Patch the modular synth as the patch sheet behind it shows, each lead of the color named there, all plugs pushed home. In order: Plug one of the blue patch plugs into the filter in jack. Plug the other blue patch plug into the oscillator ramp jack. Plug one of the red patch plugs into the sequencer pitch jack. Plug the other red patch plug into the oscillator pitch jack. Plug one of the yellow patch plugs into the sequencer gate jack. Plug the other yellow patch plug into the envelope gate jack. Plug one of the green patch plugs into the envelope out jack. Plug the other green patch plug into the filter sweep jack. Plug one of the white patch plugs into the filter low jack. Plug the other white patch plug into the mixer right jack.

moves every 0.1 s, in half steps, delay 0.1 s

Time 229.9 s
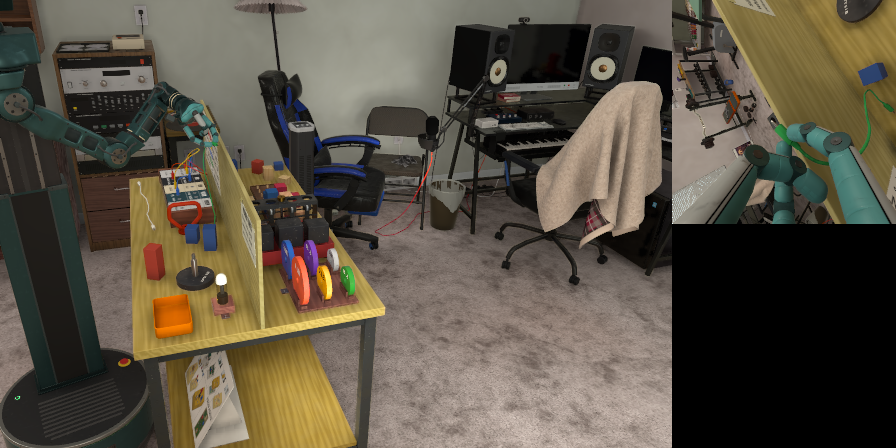C527 R404646693565570470467561572020t500529603i511506653m489507653e325658684

R491402552507494489500
R492396537507496491500
R493392522505496492500
R494390500505496492500
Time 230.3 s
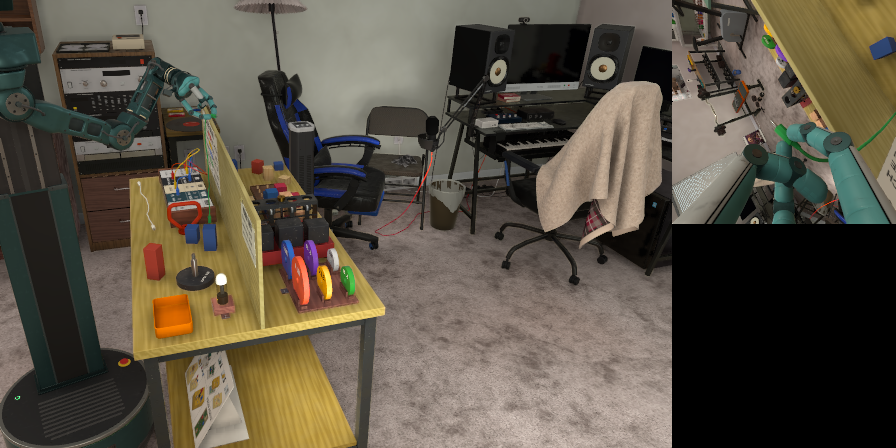C527 R403625703570567475469560574020t500529603i511506653m489507653e326646694

R494392477507494489500
R493400451507496489500
R490412433505496492500
R489428417505496492500
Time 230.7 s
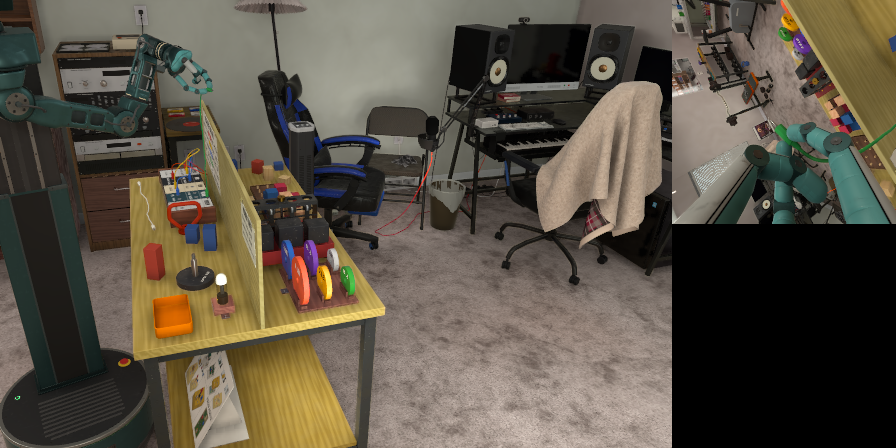C527 R401603697575563480471559575020t500529603i511506653m489507653e330636697

R487442405505496490500
R486456397505496490500
R484468391505496492500
R481480390505496492500
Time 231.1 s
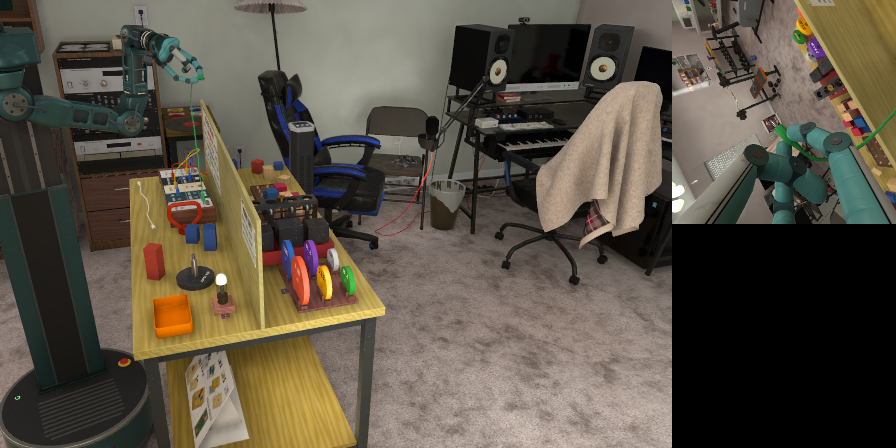C527 R399592678580559485472558576020t500529603i511506653m489507653e337633692

R480488388505496490500
R481498390505496492500
R480504392505496492500
R481508407504498492500
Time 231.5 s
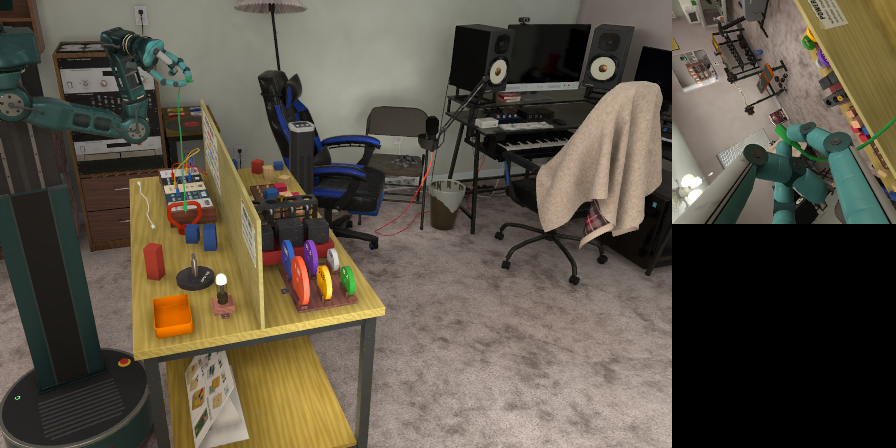C527 R395590655584554490473557578020t500529603i511506653m489507653e346635679

R484510421504498494500
R488510438503498497500
R489508453501498497500
R495506474501500497500
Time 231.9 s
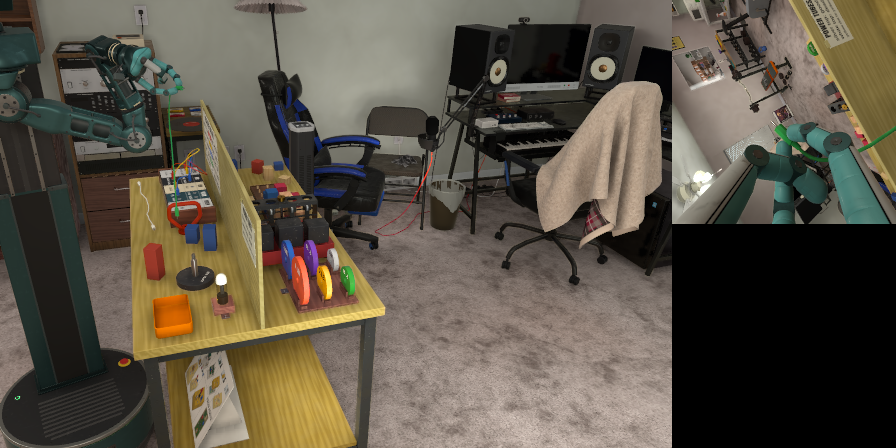C527 R392592640586550493474556579020t500529603i511506653m489507653e352637664

hold
R500500500
hold
hold
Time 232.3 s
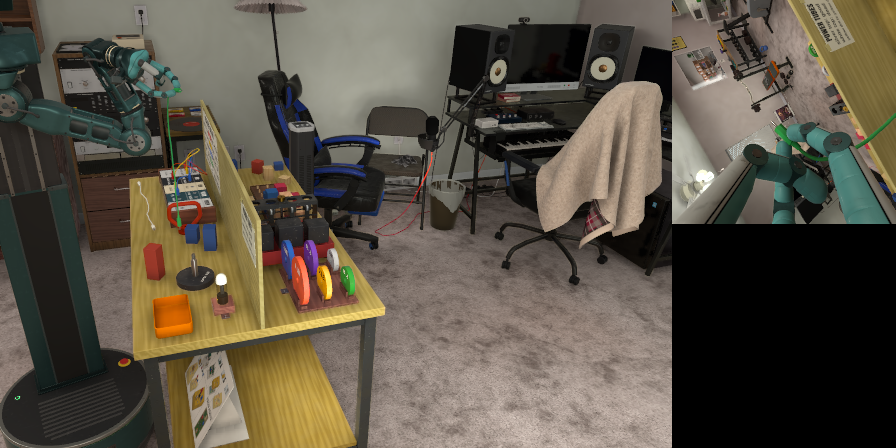C527 R391592638587550493474556579020t500529603i511506653m489507653e353637660

hold
B495500497
B486500491
B475500483
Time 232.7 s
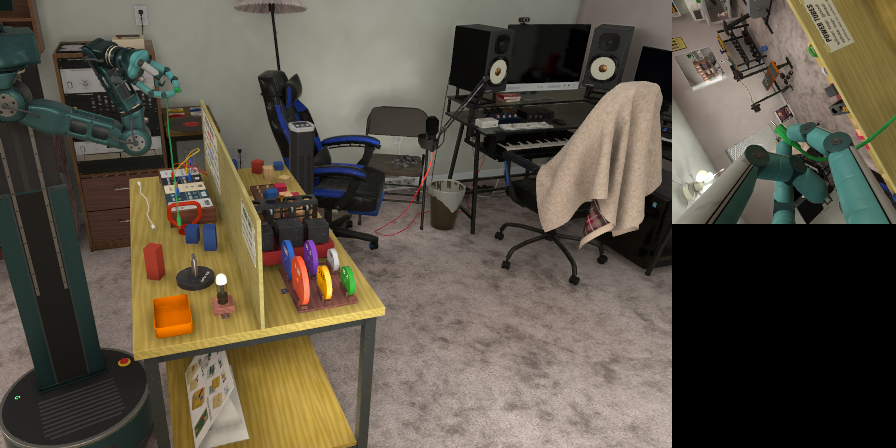C527 R391593637586550493474556579020t500529603i511506653m489507653e353637661

B465501476
B456501470
R494498507 B448502466
B441502463
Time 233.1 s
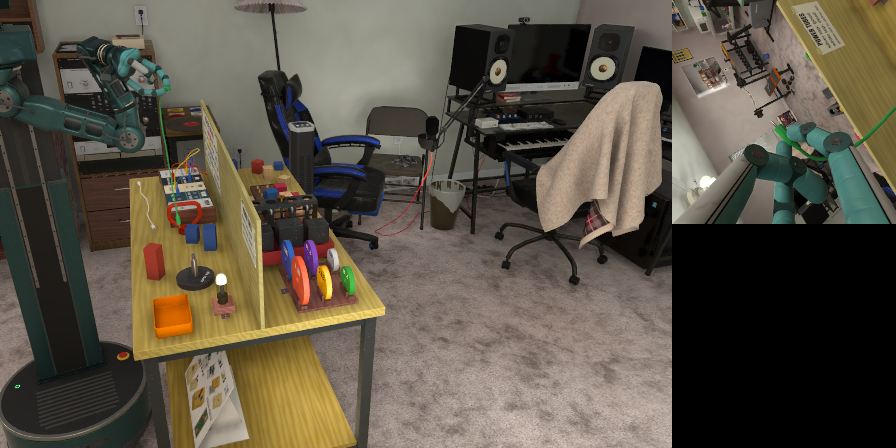C527 R382592642586550487480556581020t500529603i511506653m489507653e347637667

B435502459
B431503457
B428503453
R499498503 B427503454
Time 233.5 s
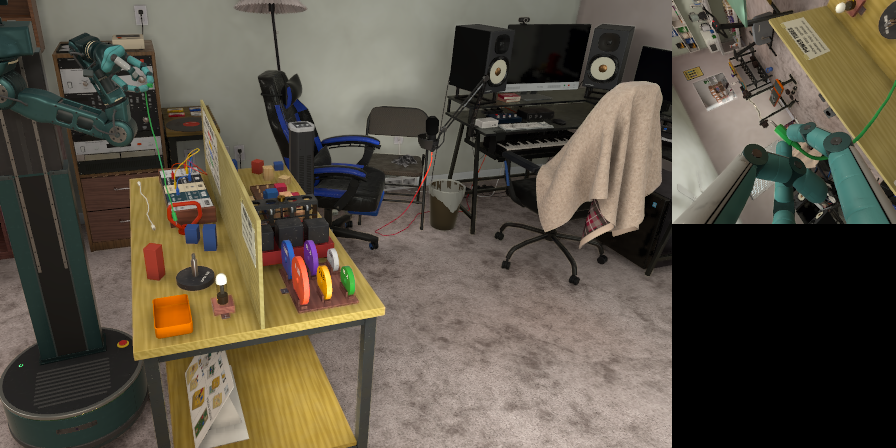C527 R367593652584550477490556582020t500529603i511506653m489507653e335637681

B428503455
B430503455
B434503458
B439502462
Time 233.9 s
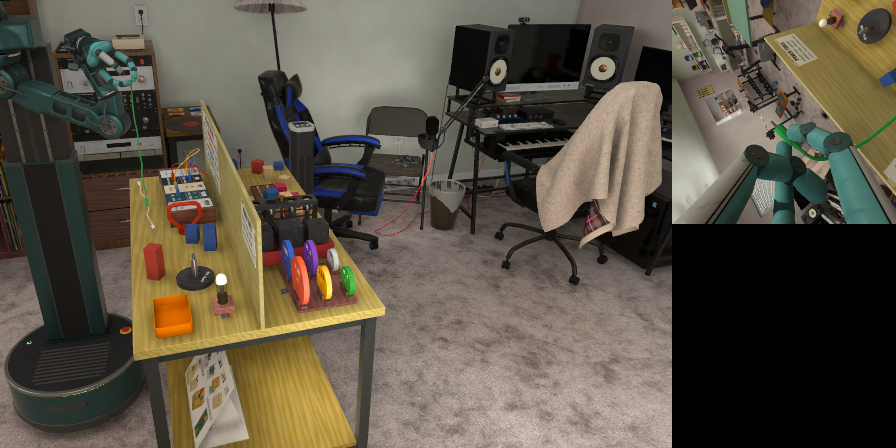C527 R352592666580550466501556583020t500529603i511506653m489507653e325637697

B446502466
B453502471
B462501476
B472501484
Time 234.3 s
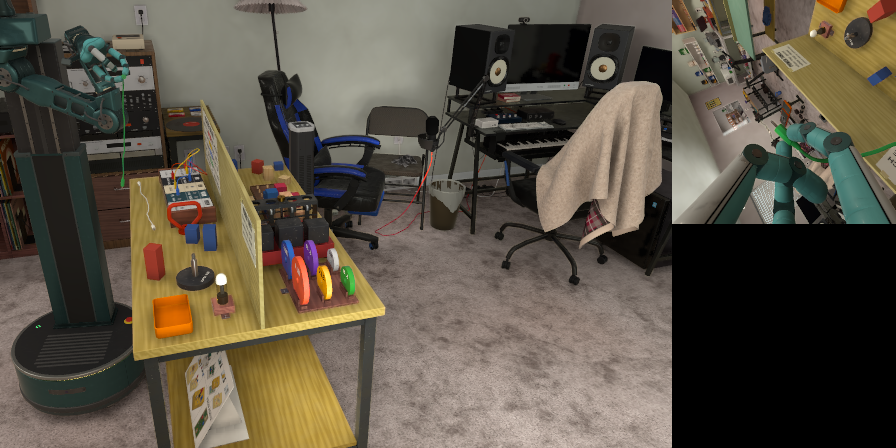C527 R342592677576550458509556582020t500529603i511506653m489507653e318637711

R502502495 B482501490
hold
hold
hold
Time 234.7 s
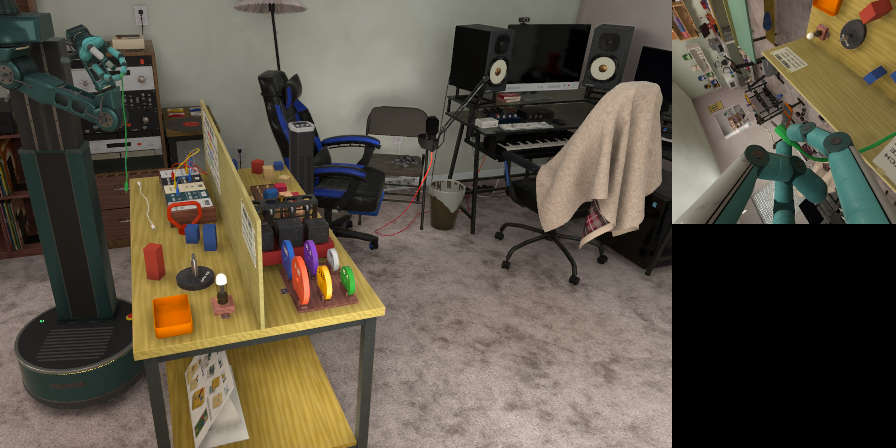C527 R340592681575550456511556582020t500529603i511506653m489507653e316637717

hold
hold
hold
B500500500
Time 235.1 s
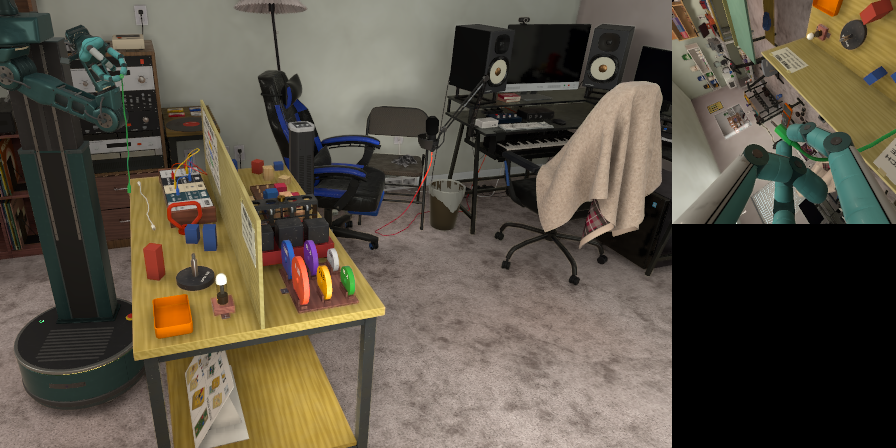C527 R340592680575550457511556582020t500529603i511506653m489507653e316637717

R498516501504500505500
R496544499509502512500
R490572508512504521500
R487590522514504527500
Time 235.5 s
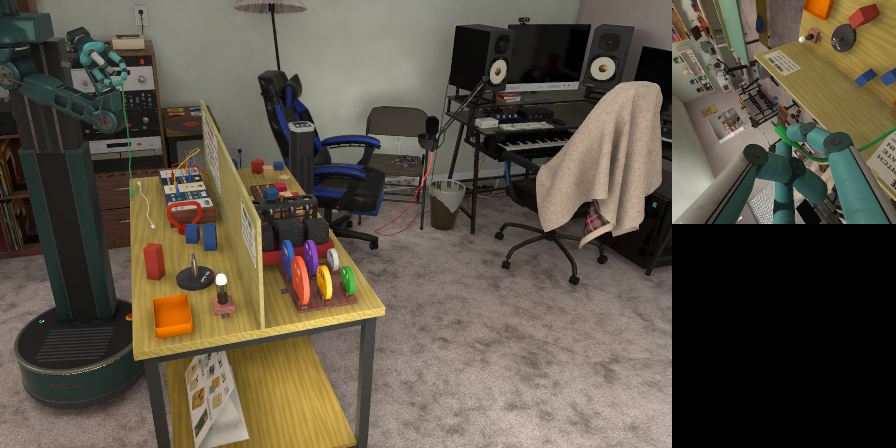C527 R340598680572555458509553584020t500529603i511506653m489507653e315639717

R484596538515504529500
R486596548512504527500
R488594555511502524500
R492592560508500523500
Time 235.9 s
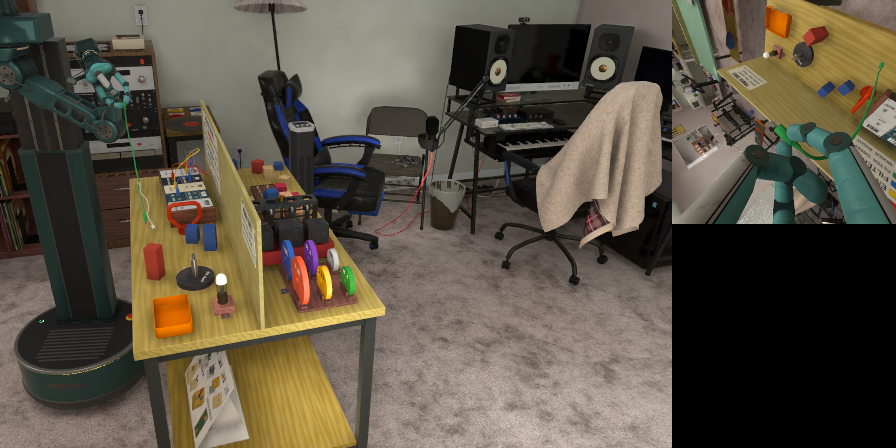C527 R336618688559571462501546589020t500529603i511506653m489507653e310649724

R498588565507498519500
R503586567507494514500
R508586569509490512500
R513584570510486509500
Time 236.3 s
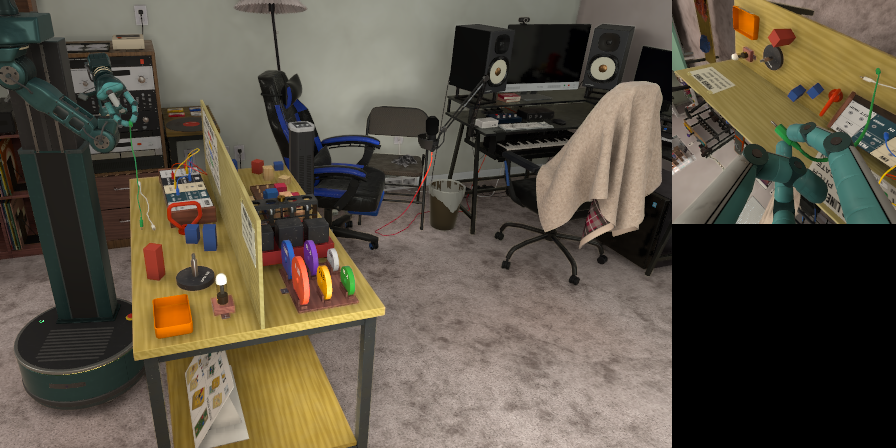C527 R336637702551580467494542591020t500529603i511506653m489507653e300662735

R518584568512484509500
R524584566515480505500
R528584564521478505500
R532582563525478506500
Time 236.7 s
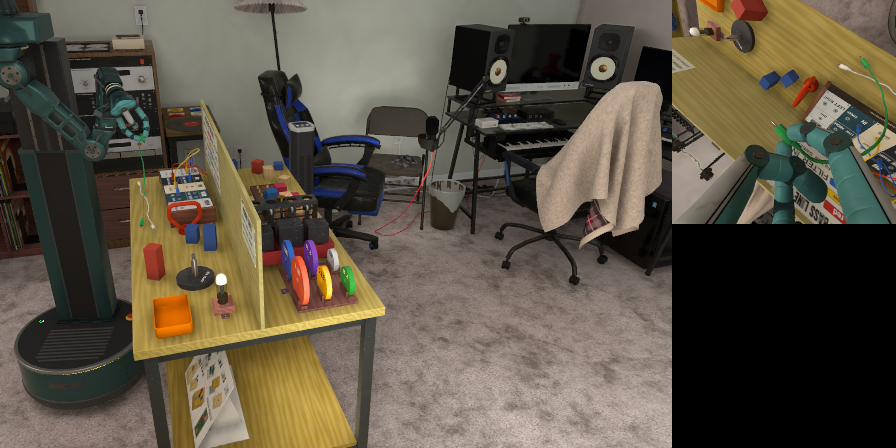C527 R340655716549585480480533592020t500529603i511506653m489507653e288673739

R533578560530480506500
R535574555532480507500
R535568549534484511500
R535564543535486513500
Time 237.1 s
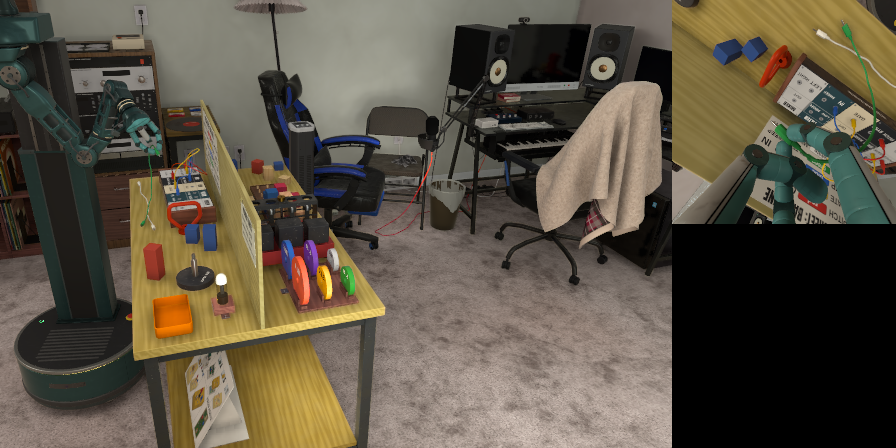C527 R347671729546589505466512593020t500529603i511506653m489507653e280678737

R536558540535488515500
R535556538534490517500
R535552536533492520500
R534552534534494522500
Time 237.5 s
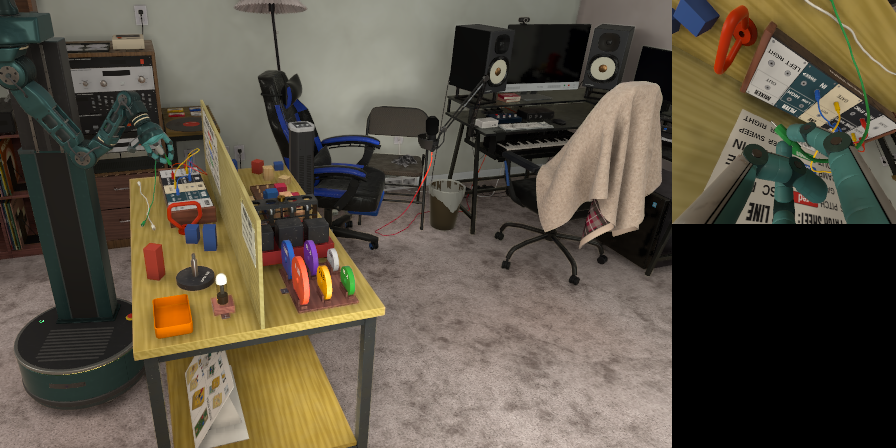C527 R353684738533590530459485590020t500529603i511506653m489507653e281678733

R533548533532496523500
R533548531530496523500
R533546531529496526500
R531546531527496526500
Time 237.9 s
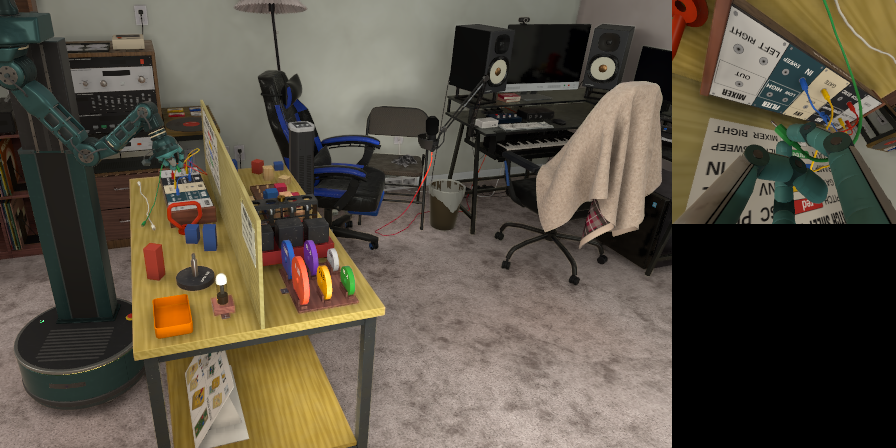C527 R360694746517585550461459583020t500529603i511506653m489507653e287674730

R529544532525498527500
R529546532525498527500
R526544531526498529500
R523542534526500529500
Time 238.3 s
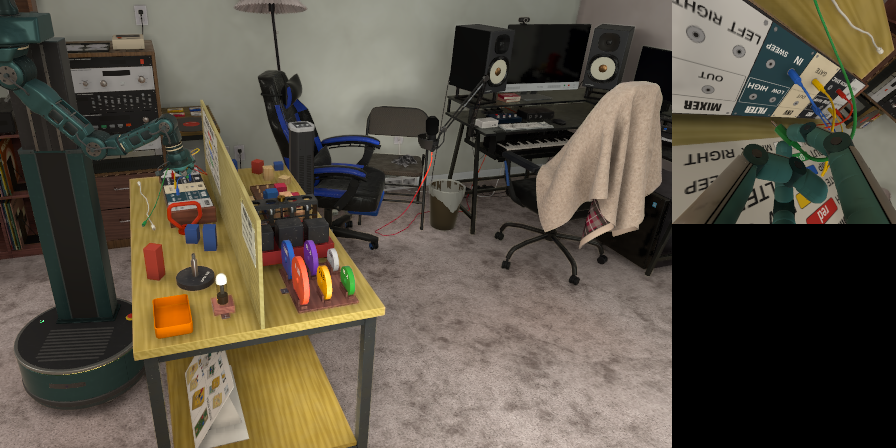C527 R365703753499576565470438572020t500529603i511506653m489507653e296667728

R516538537522500526500
R508534540519500523500
R496530548513500519500
R485526563
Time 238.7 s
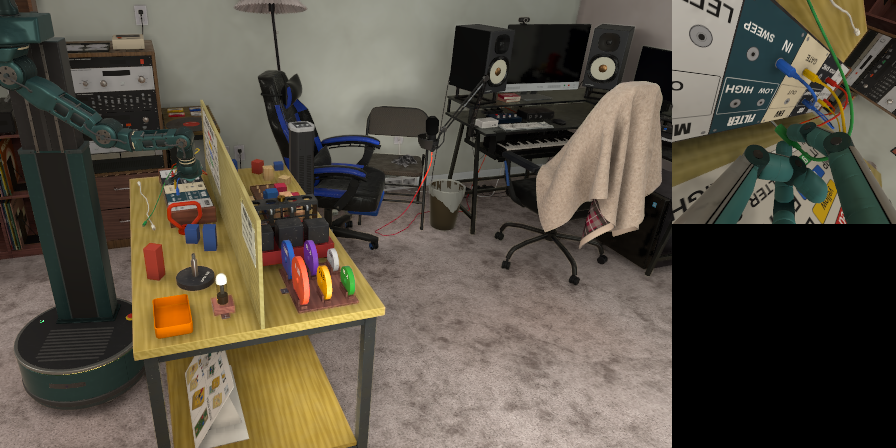C527 R368710761486563576483423561020t500529603i511506653m489507653e306655728

R479524571
R480522569
R483524557
R487524547
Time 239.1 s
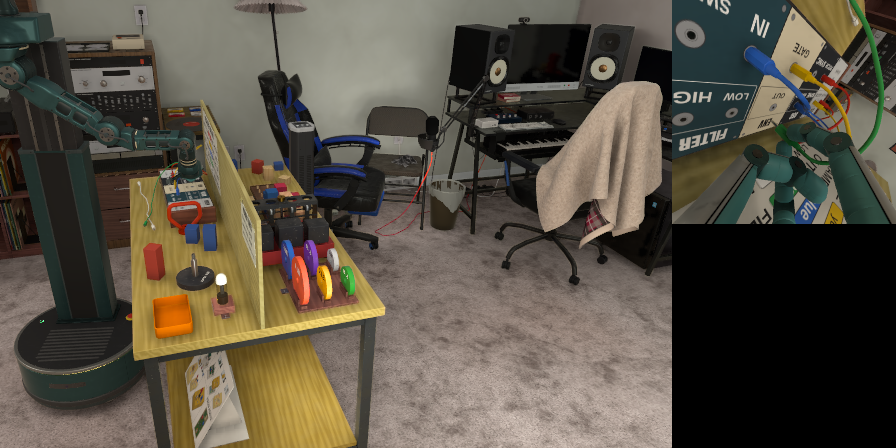C527 R364715775484562577484422560020t500529603i511506653m489507653e306655734

R492520531
R497510514
hold
hold
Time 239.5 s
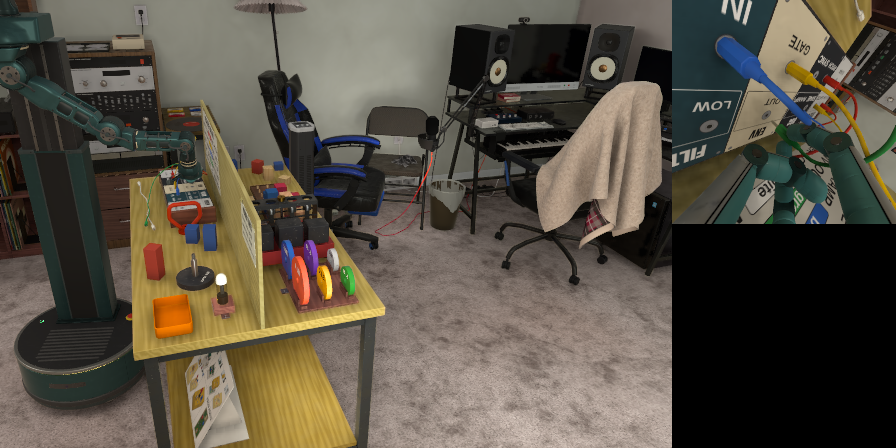C527 R363718781485562577485422560020t500529603i511506653m489507653e305656738

hold
hold
R500500500
hold
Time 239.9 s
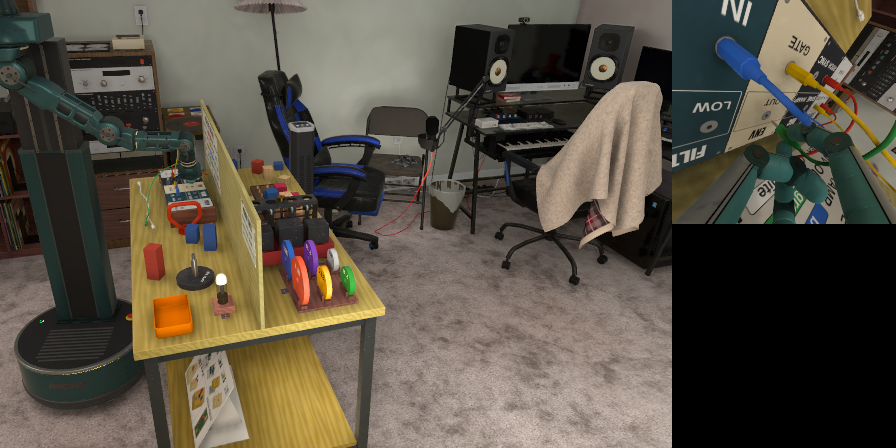C527 R363718781485562577485422560020t500529603i511506653m489507653e305656738

hold
R499504496498500501500
R499510492496500501500
R500514494
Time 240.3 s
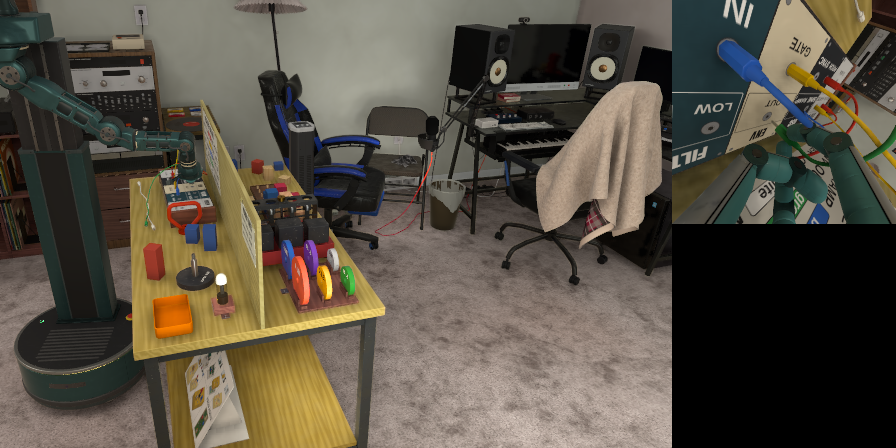C527 R363719780484563576485422561020t500529603i511506653m489507653e305656738

R499514498
R500512500
R500510500
R500508500
